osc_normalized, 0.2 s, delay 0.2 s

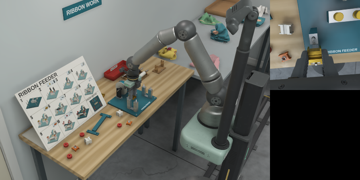R 500 108 117, 0 1 -100, -1 -100 -1, 25. Base. Camera -328 1265 1174, 47 -67 -58, -81 -58 1

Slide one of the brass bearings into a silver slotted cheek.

[0.000, 0.000, 0.000, 0.000, 0.000, 0.000, 0.65, 0.000, 0.000, 0.000]
